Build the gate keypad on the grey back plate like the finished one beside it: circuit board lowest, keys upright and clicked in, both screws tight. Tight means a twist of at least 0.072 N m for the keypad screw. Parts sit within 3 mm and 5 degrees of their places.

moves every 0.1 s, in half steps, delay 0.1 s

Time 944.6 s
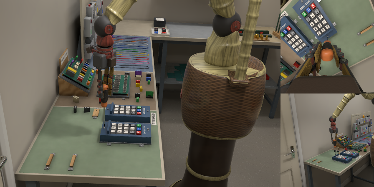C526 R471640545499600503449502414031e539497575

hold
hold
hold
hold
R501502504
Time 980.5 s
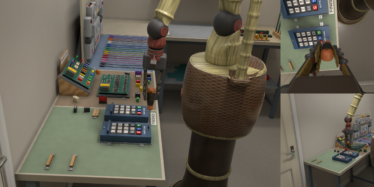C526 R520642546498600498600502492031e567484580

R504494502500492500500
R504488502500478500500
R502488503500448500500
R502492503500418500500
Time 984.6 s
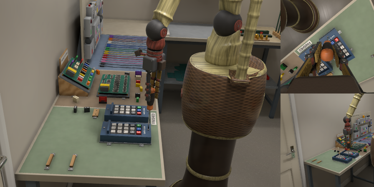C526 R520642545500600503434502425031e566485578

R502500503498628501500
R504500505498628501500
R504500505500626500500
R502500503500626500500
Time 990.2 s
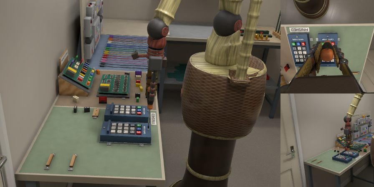C526 R520641546498600502503502400031e568484580

R503502500
R503508500500504500500
R501508502500528500500
R501502502500556500500
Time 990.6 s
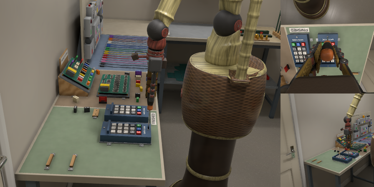C526 R520642545498600503500503400031e568485579

R501500502500588500500
R502500503498610501500
R502500503498622501500
R502500503498626501500
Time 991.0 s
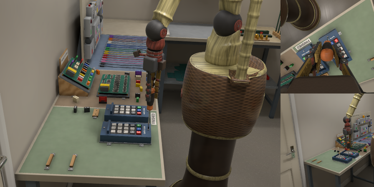C526 R520642545500600503442502419031e567486578

R501500502500628500500
R500500503500628500500
R501500504500626500500
R504500505498626501500
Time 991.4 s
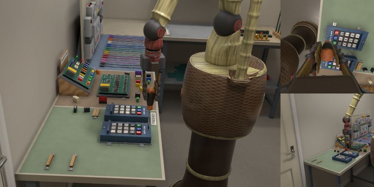C526 R519642545503600502400503492031e566486579

R504500505498628501500
R504500505498628501500
R502500503499626498500
R502500503500626500500
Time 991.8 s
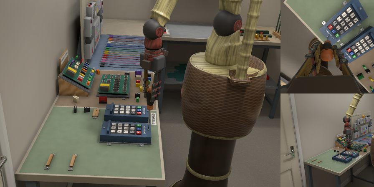C526 R519642546503600499430502571031e566486580

R502500503500626500500
R505500504498628501500
R505500504498628501500
R505500504498628501500
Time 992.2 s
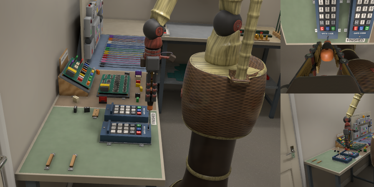C526 R520642546502600498509502600031e566486580

R504500502498626501500
R504500502500626500500
R506500501498622501500
R506500501498618501500
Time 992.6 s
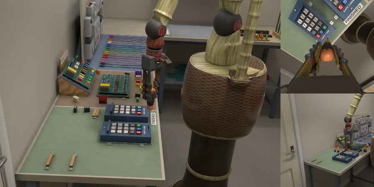C526 R520642546500600497582502558031e567485581

R506500501498602501500
R504500502497584500500
R502500503497550500500
hold
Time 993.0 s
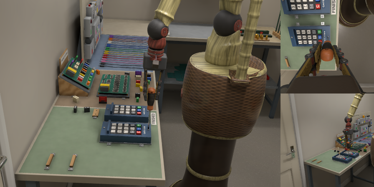C526 R520642546498600498600502496031e568485580

R503500500500504500500
hold
hold
hold
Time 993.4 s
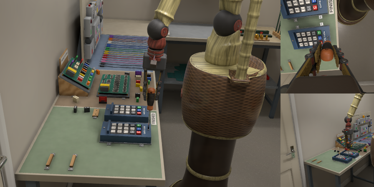C526 R520642546498600499600502492031e568485580

R502494503498492501500
R502490503498480501500
R502488503500448500500
R502490503500418500500
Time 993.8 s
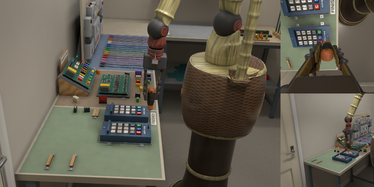C526 R520641546498600498600502501031e568484581

R502494503500396500500
R500496503500384500500
R500496503500378500500
R500496500500378500500
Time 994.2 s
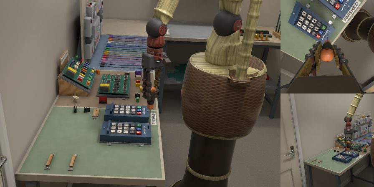C526 R520641546500600497574502568031e568484582

R501496502501378502500
R501498502501378502500
R501498502500376500500
R503496500500376500500
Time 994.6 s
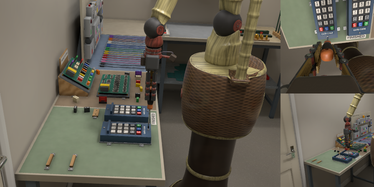C526 R520641546502600498499502600031e567485581

R503496500500378500500
R503496500501378502500
R503496500501378502500
R503496500501376502500
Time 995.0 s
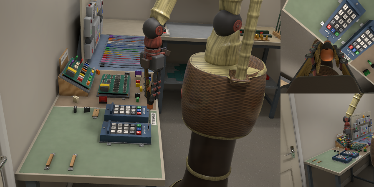C526 R519641546503600500424502565031e566485580

R503498500500378500500
R503498500502378499500
R503496500502378499500
R503496500500376500500
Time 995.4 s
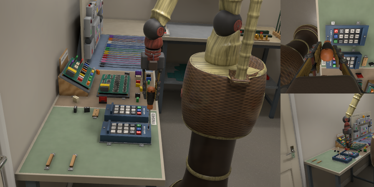C526 R520641546503600503401503486031e566486579

R506496501498376501500
R506496501500378500500
R504496502501384502500
R504496502500394500500
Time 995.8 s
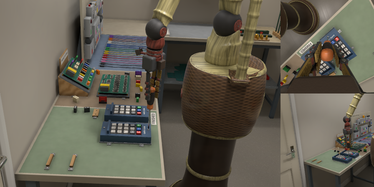C526 R520641545500600503445503417031e567485579

R504496502500410500500
R502496503500428500500
R502496503500458500500
R502496503500484500500
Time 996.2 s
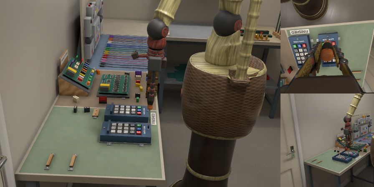C526 R520641545498600503500503400031e568485579

hold
hold
R503502500
R503508500498504501500
R501506502498528501500
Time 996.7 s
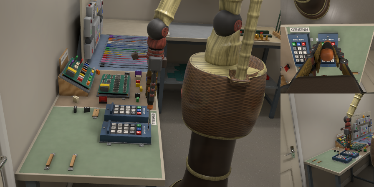C526 R520641545498600503502503400031e568485579

R501500502500556500500
R501500502500588500500
R501500502498610501500
R501500502498622501500
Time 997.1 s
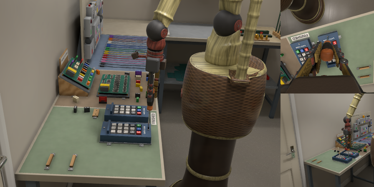C526 R520642545499600503469503405031e567486578

R502500503498626501500
R501500502498628501500
R501500504498628501500
R500500503500626500500
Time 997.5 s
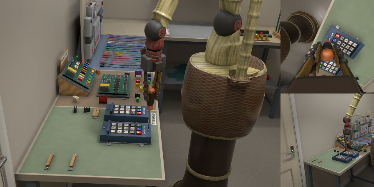C526 R520642545501600503408502461031e566486579

R502500503500626500500
R502500503500628500500
R504500505498628501500
R504500505498626501500
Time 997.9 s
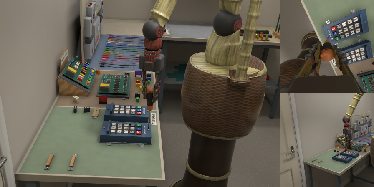C526 R519642545503600501411502545031e565486579

R504500505498626501500
R502500503500628500500
R504500502500628500500
R504500502500628500500
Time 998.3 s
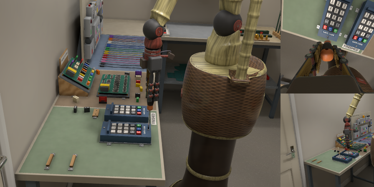C526 R519642546503600498476503597031e566486580

R505500504498626501500
R505500504498626501500
R505500504498626501500
R506500501500624500500
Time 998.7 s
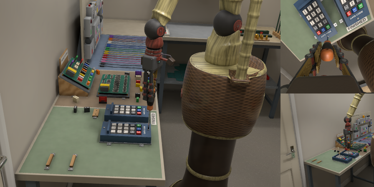C526 R520642546501600497559502581031e567485581

R506500501500618500500
R504500499500602500500
R504500502498584501500
R504500502498550501500
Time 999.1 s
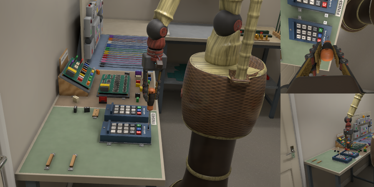C526 R520642546498600498599502515031e567485580

R504500502498522501500
hold
hold
R502494503498492501500
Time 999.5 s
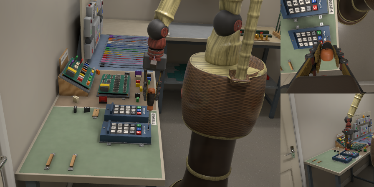C526 R520642546498600499600502492031e568485580

R502490503498478501500
R502488503500448500500
R501490502500420500500
R501494502500396500500
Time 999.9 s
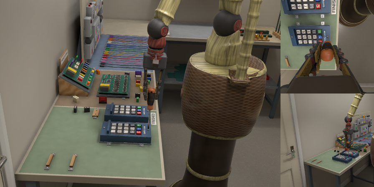C526 R520641546498600498600502508031e568484581

R501496502500384500500
R501498502500378500500
R501498502501378502500
R501496502501378502500
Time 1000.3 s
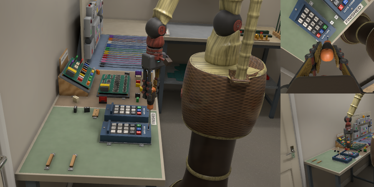C526 R520641546500600497566502575031e567484581

R501496502501378502500
R501496502502376499500
R501496502502376499500
R500496500500378500500
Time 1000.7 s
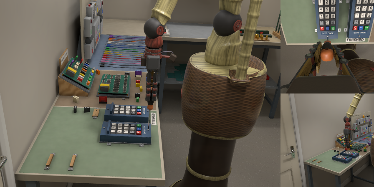C526 R520641546502600498488502599031e567485581

R503496500500378500500
R503496500500378500500
R503496500501376502500
R503496500500376500500
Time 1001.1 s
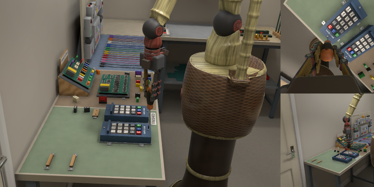C526 R519641546503600501418503557031e566486580

R503496500500378500500
R503496500500378500500
R504498502500378500500
R506496501500376500500
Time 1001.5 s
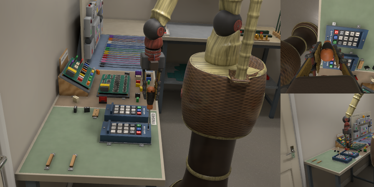C526 R519641545502600503403503476031e567486579

R506496501500378500500
R504496502501384502500
R504496502500394500500
R504496502500410500500
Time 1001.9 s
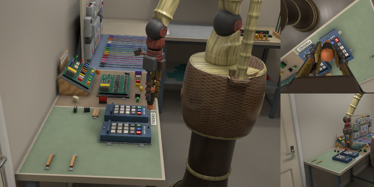C526 R520641545499600503453503412031e568485579

R502496503500428500500
R502496503500458500500
hold
hold
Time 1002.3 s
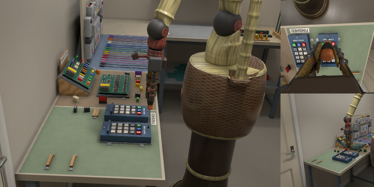C526 R520641545498600503502503400031e568485579

R504498502498500501500
hold
hold
hold
